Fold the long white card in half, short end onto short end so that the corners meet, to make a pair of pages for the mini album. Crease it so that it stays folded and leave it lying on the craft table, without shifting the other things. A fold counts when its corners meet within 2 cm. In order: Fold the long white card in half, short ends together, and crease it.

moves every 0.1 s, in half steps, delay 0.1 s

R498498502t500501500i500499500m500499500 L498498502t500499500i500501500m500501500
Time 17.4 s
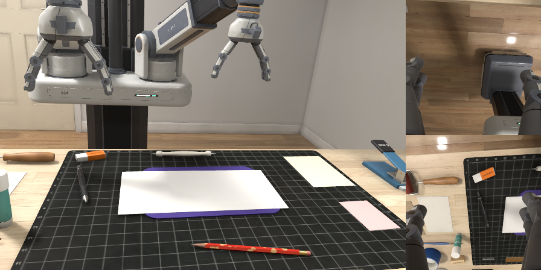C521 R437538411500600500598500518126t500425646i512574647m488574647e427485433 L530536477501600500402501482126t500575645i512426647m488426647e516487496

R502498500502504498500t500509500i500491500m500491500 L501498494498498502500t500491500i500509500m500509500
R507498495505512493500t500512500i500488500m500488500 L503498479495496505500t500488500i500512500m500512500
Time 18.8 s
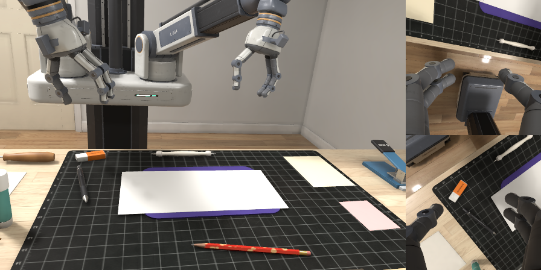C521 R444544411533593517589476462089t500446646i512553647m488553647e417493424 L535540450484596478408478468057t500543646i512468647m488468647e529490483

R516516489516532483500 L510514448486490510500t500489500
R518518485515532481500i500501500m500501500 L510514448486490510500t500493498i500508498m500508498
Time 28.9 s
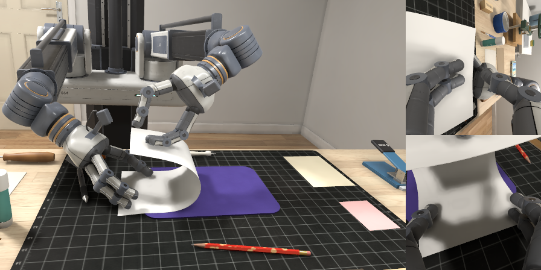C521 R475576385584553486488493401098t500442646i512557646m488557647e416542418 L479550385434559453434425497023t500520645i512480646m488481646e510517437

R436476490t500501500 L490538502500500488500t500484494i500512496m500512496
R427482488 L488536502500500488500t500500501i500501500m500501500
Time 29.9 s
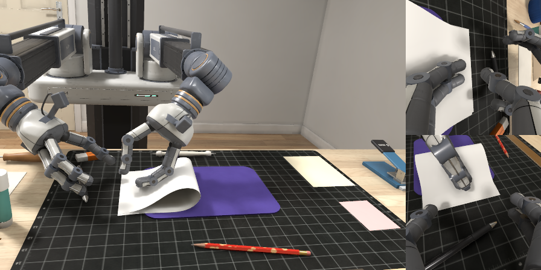C521 R457569382584553486489491401099t500441645i512557646m488557646e401536415 L474571384448572454420440497021t500519646i512482646m488480647e498528437

hold
Lm500498501
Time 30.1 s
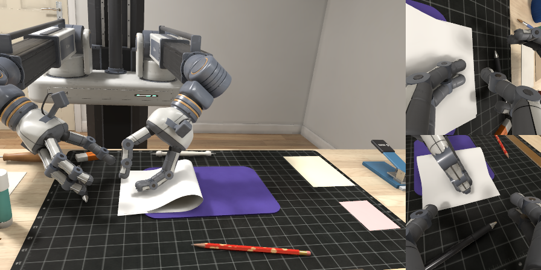C521 R457569382584553486489491401099t500441645i512557646m488557646e401536415 L474572384448572454420440497020t500519646i512482646m488482646e499530437

L498500502m500498501
hold
R507498503 Lm500498501
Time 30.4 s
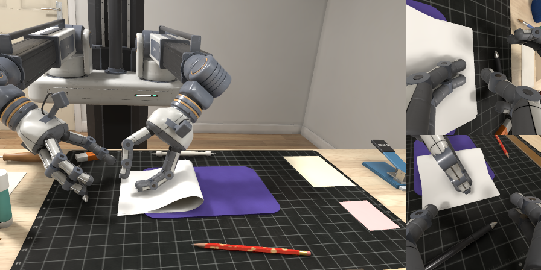C521 R457569382584553486489491401099t500441645i512557646m488557646e401536415 L474572384448572454420440497019t500519646i512482646m488482646e498530437

R532500509 L498500498
R557504513 L499500496
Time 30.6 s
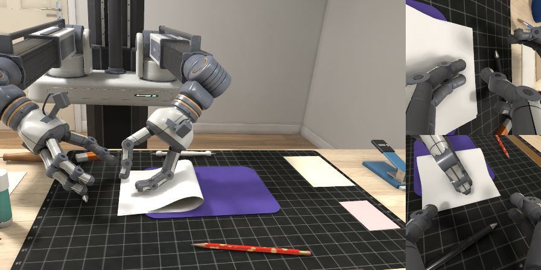C521 R458569382584553486489491401099t500441645i512557646m488557646e401536415 L474572384448572454420440497019t500519646i512482646m488483646e498530437

R565508514
R561510514 L500498498m500497502
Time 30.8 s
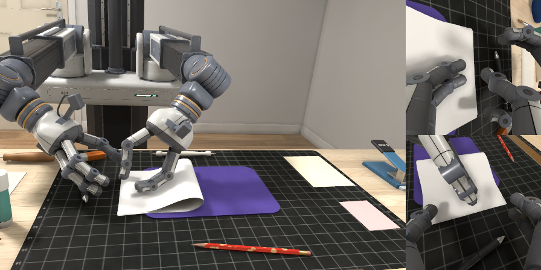C521 R465570383584553486489491401099t500441645i512557646m488557646e406536416 L474572383448572454420440497019t500519646i512482646m488483646e498530436

R555512513 Lm500496502
R548516510
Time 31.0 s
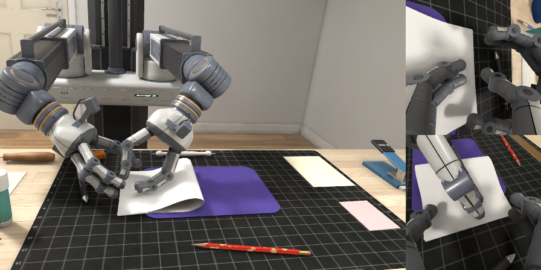C521 R471571385584553486489491401099t500441645i512557646m488557646e412538417 L474572383448572454420440496019t500519646i512482646m488483647e499530436

R532518507 Lm500496501
R515516506
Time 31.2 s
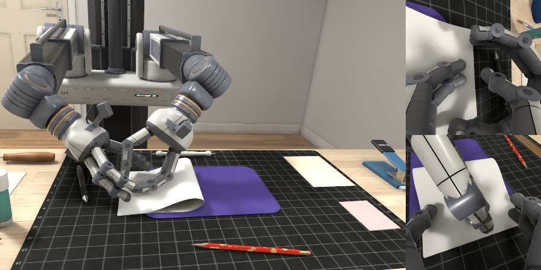C521 R476574385584553486489491401099t500441645i512557646m488557646e416539418 L474572383448572454420440496019t500519646i512482646m488483647e498530436

R503516504 Lm500495501
R496514503
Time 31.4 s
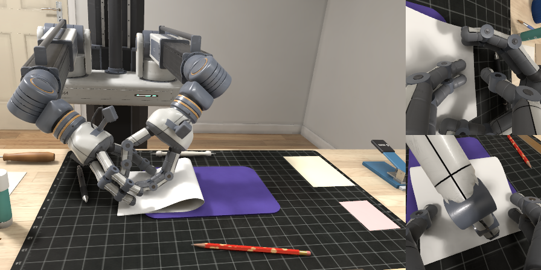C521 R477575386584553486489491401099t500441645i512557646m488557646e418541418 L474572383448572454420440496019t500519646i512482646m488483647e499530436

R496510501 L506492501
L517484503
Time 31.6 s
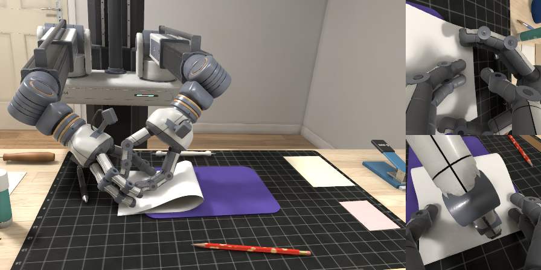C521 R477576386584553486489492401098t500442645i512557646m488557646e418542418 L474572383448572454420440497019t500519646i512482646m488483647e498530436

Rt500500501 L535482504497494494500
L549484504496488488500m500499500
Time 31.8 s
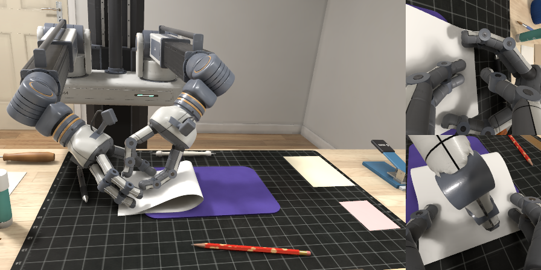C521 R477576386584552487488493401098t500442645i512557646m488557646e418542418 L478570383450572453419441496021t500519646i512482646m488479648e501528437

Rm500500501 L560490506495482483500m500502499
L566494507494476479500m500503499
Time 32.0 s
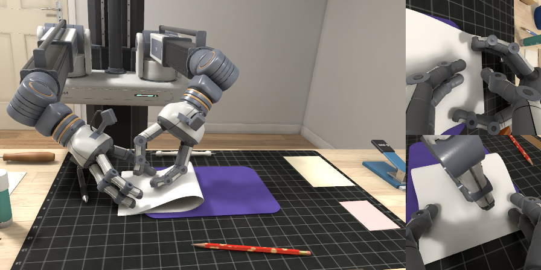C521 R477576386584552487489493401098t500442646i512557646m488557646e418542418 L484569384457574449417446492021t500519646i512482646m488480647e502526439

L564498510492474475500
L558500511492476477500
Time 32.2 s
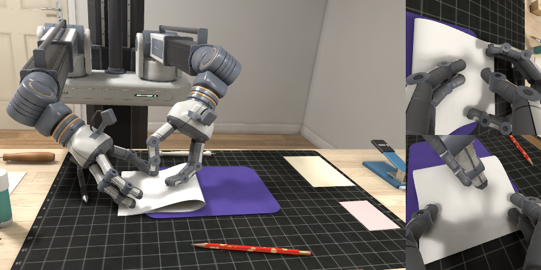C521 R477576386584552487489493401098t500442646i512557646m488557647e418542418 L489569384465576445414451487020t500519646i512482646m488482647e503526441

L546504511495480481500
L536510508495486485500
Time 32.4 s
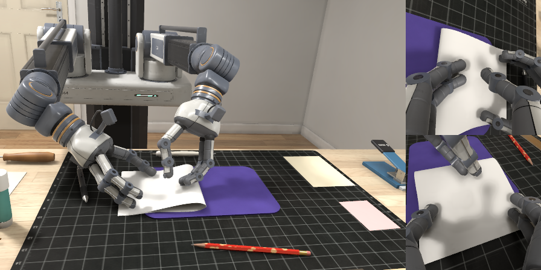C521 R477576386584552487488493401098t500442646i512557646m488557647e418542418 L497570385478576439411458480019t500519646i512482646m488483646e502525446

L519522505496492490500
L507528503499496496500
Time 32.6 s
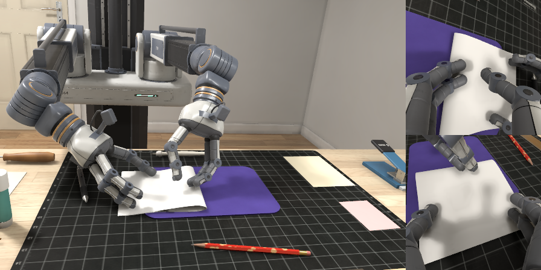C521 R477576386584552487489493401098t500442646i512557646m488557647e418542418 L499571386482576438411461478019t500519646i512482646m488484646e501526447

Rm500501499 L500520500m500497501
Rt500501500 Lm500494502
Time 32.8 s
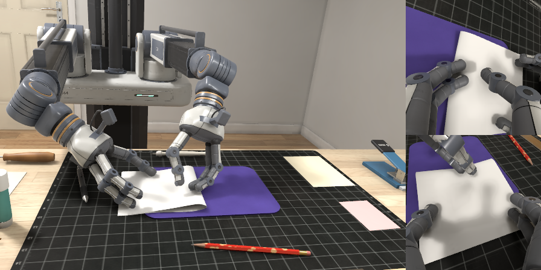C521 R477576386584553487488493401098t500442646i512557646m488557647e418542418 L500573386484576437411462477017t500519646i512482646m488487644e501528448

Lm500492503
Lm500490503
L496502501m500489504
L496488503m500488504
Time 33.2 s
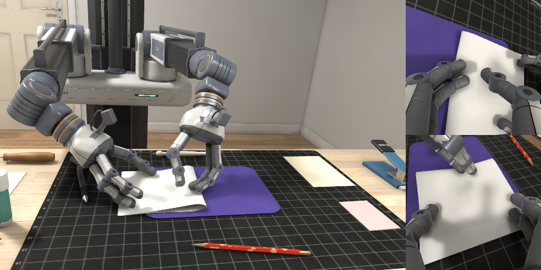C521 R477576386584553487489493401098t500442645i512557646m488557646e418542418 L500574386484576438410462476017t500519646i512482646m488488644e501528448

R498506500 L496474511m500487504
Rm500500501 L491476534m500489503
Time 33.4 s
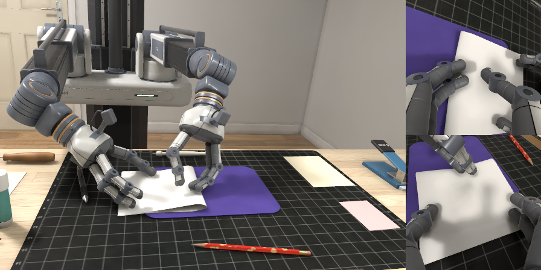C521 R477576386584552487489493401098t500442645i512557646m488557646e418542418 L499573386484577438411462477018t500519646i512482646m488485646e501528448

L490490550
Rt500500501 L492514538
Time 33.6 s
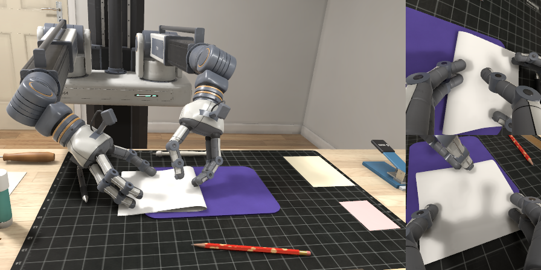C521 R477576386584553487489493401098t500442645i512557646m488558646e418542418 L499570389484577438411462476022t500519646i512482646m488477648e500526451

Rm500499500 L496530515m500500501
L498524502m500502500
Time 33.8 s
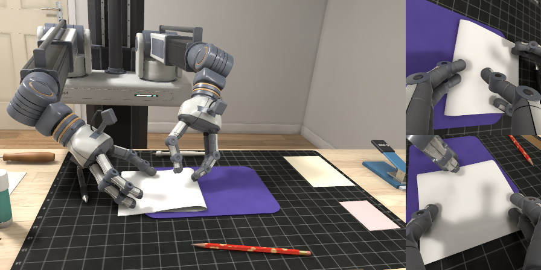C521 R477576386584553487489493401098t500442646i512557646m488557647e418542418 L498572393484576437411462477023t500519646i512482646m488476648e500527456

Rt500499500 L494514501m500501501
L492498501m500499501
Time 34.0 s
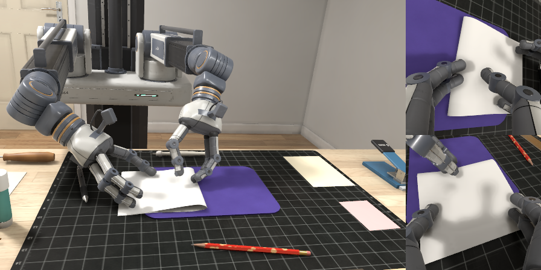C521 R476576386584553487489493401097t500442646i512557646m488557647e418542418 L499572394484576437410462477021t500519646i512482646m488480647e500528456

L489482510m500499501
L487482533
